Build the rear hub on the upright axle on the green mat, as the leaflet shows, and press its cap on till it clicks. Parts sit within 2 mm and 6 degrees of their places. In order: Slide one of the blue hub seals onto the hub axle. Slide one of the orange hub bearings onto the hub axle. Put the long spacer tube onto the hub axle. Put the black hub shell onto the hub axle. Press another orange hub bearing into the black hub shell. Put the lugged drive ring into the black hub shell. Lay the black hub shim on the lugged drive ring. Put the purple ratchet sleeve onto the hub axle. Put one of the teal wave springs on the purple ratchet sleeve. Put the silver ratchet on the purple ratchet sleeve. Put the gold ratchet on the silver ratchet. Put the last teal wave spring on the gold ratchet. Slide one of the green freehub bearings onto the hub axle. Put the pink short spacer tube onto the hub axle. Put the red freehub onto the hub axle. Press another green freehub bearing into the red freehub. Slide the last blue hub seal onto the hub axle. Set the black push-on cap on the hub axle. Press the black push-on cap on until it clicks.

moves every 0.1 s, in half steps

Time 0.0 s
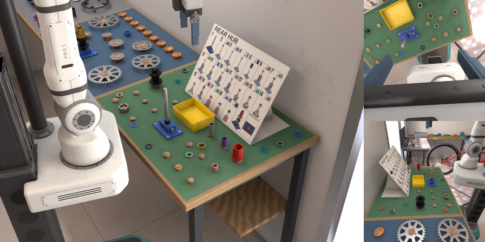C537 R500645553500600500527501404110e419579507

hold
R494508501500498500500
R487520505500494500500
R472540513499488502500
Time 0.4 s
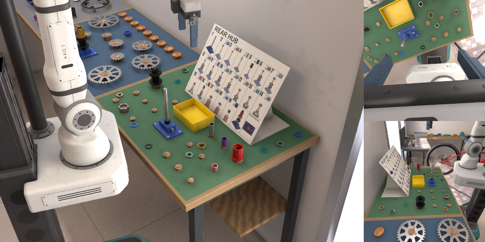C537 R498648553500600500530500404110e418579507

R458564521497484503500
R449582525497480503500
R443588527497478505460
R440592525497476505460
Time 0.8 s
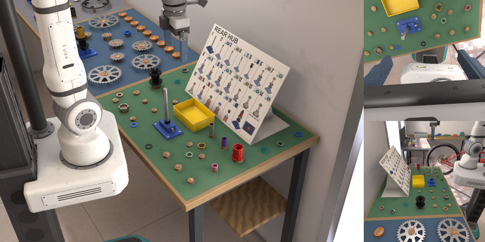C537 R487665559497600497543499410110e418579506

R441594527497476505460
R441594527497476505460
R441594527497476505460
R441596527497476505460
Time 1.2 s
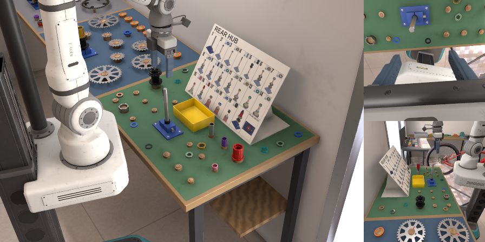C537 R475685564495600494558498419075e421579510

R441594527499476504462
R441594527499476504500
R441594527497476505500
R441596527497476505500
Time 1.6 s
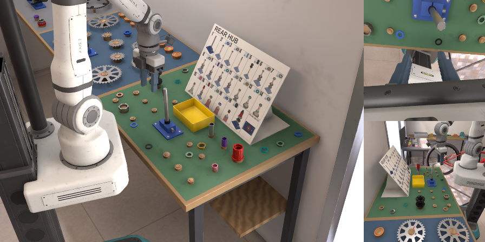C537 R462705570493599490572498430041e428580520

R441596527497476505500
R443596527499476504500
R443596527499476504500
R445594526497476505500
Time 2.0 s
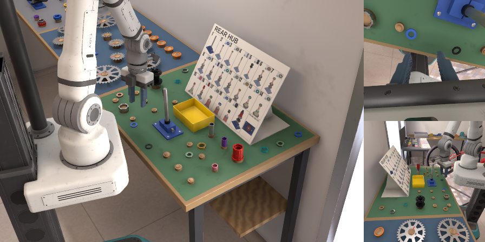C537 R450726575492599487583499444042e435585539

R449588525497478505500
R462572520499484504500
R476552510500490502500
R489528505500494502500
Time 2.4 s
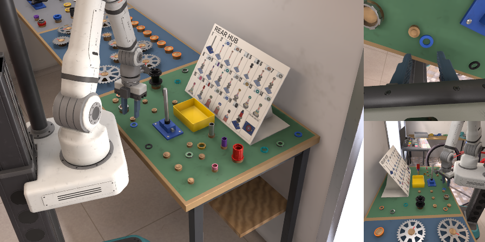C537 R443740578492598485588500453042e437594556

R494512501
hold
hold
hold
R504508499
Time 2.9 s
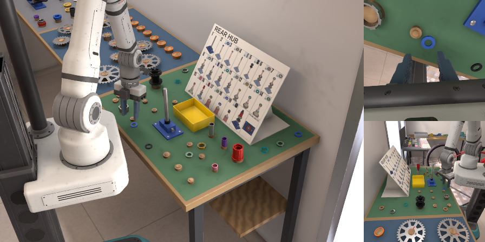C537 R443740579492598485589500454042e438595558

R505518497
R509532494
R509540494
R505536497
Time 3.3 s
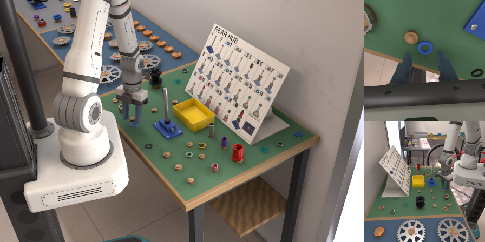C537 R444746577491598484589500454042e441599563

R502526500
hold
R500504498
hold
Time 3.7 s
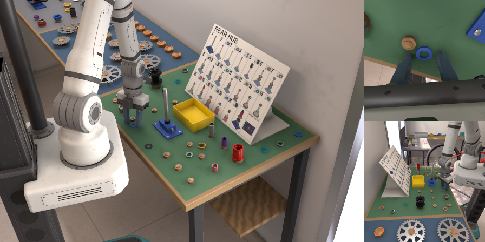C537 R444750577492598485589500454042e442601566

R500500500500500500479
hold
hold
hold
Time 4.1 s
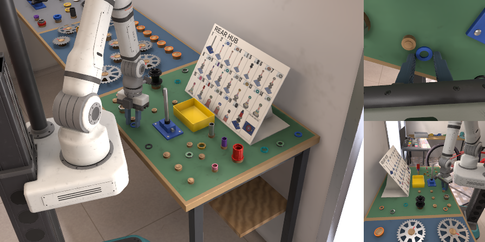C537 R444750577492598485589500454027e442601566

hold
hold
R500494500
R500482500
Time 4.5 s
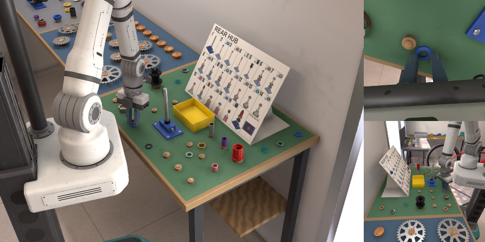C537 R444749578492598485589500454021e442601565

R501462498
R504452499
R503468497
hold
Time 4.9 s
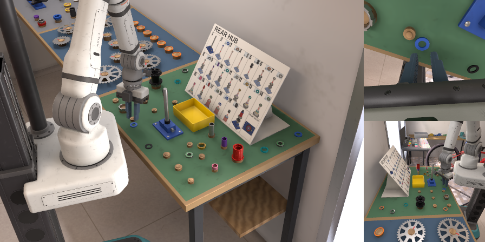C537 R445742577492598485589500454021e440595559

hold
hold
R500500500500500500521
R500500500
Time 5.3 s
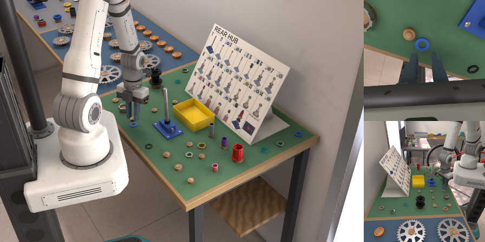C537 R445742577491598485589500454026e440596559

hold
hold
hold
R498508500
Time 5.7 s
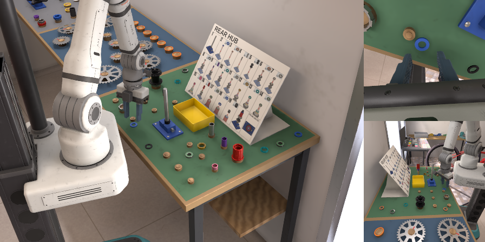C537 R445742577491598485589500454042e440596559

R496520501
R497530503
R497532503
R498528500
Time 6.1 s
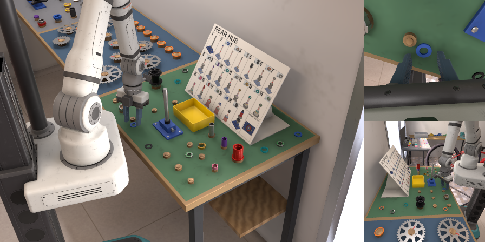C537 R444748578491598484589500454042e441599564

R498524499
R500514500
R500506500
hold
hold
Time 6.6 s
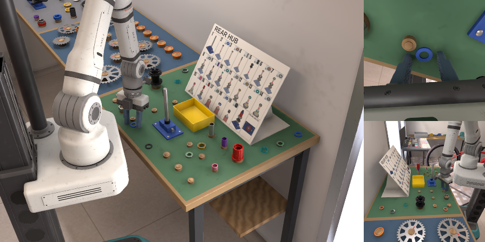C537 R444750577492598485589500454042e442602567

R500500500
R500498500500500500479
hold
hold
hold
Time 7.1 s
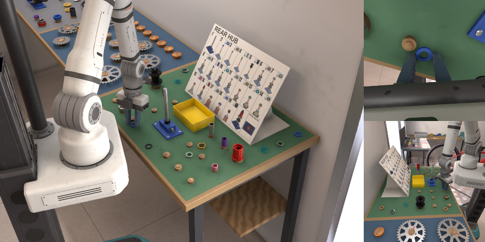C537 R444750578492598485589500454027e442602567

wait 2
R500498500
R500488500
R502472500
R504448499
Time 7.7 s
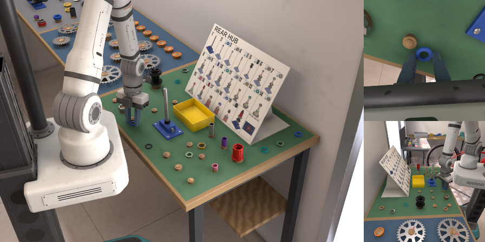C537 R444748578492598485589500454027e441600564

R510426498500502500500
R521412495500506498500
R534408489500508498500
R547410488500510500500
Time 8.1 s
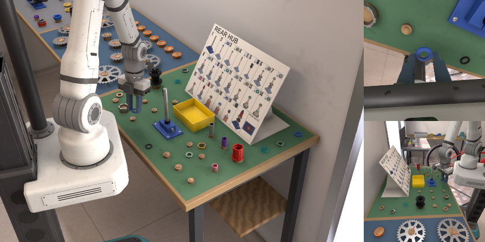C537 R448731577492599485587500451027e437589547

R554414486500512500500
R560418485498514500500
R561418487498514500500
R563418486498514500500
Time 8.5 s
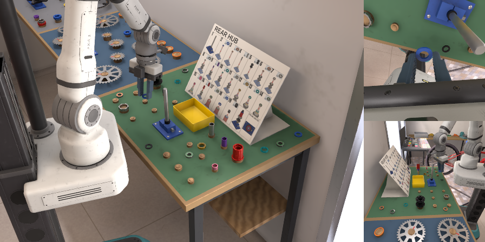C537 R460713574490598486582501443027e435583532

R560420485500514498500
R558426485500514498500
R550436487500512498500
R539456490498508500500
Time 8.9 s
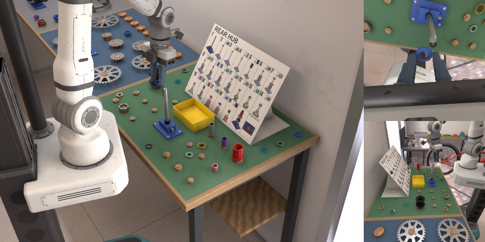C537 R471699571489599487577500436027e432581523

R525476494498506500500
R514492499
R504498499
hold
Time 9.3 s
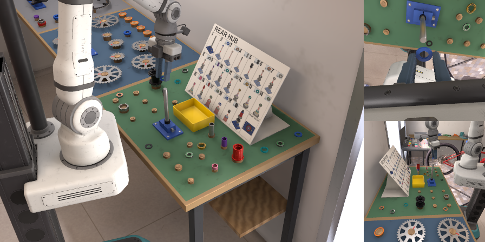C537 R476694570488598487574500433027e433581522

hold
R500512502
R501528504
R503544503
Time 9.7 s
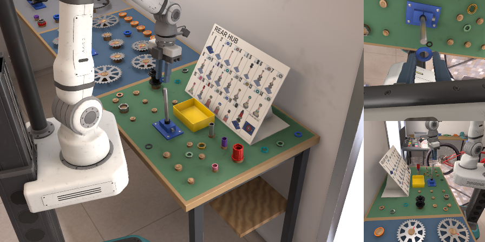C537 R476696570488598487574500433027e434581524

R503552505502500500500
R503544503
R500528502502500500510
R500512500500500500508
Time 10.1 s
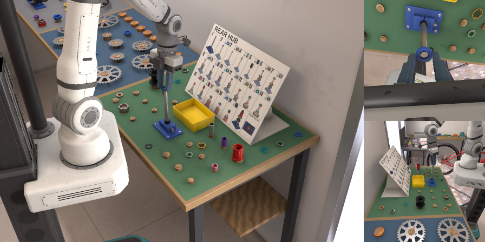C537 R477705571488599487574500433027e438583528

hold
hold
hold
R500490500501500498500
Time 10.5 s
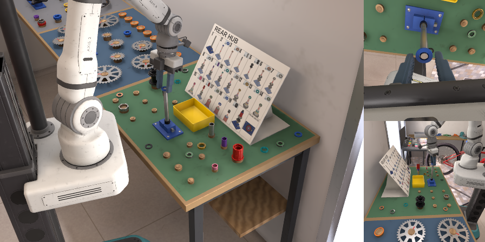C537 R476706571488598487574500433035e439583529

R500482502505500495500
R503482503512500489500
R503490503517500485500
R503496505517500485500
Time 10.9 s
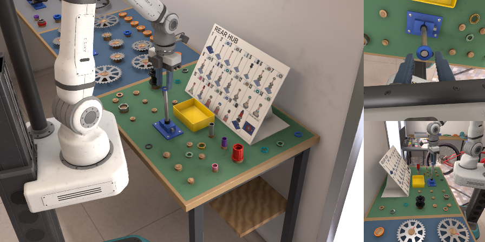C537 R477703572495600494574500433035e434581524

R503500503512500489500
R502500501507500494500
hold
hold
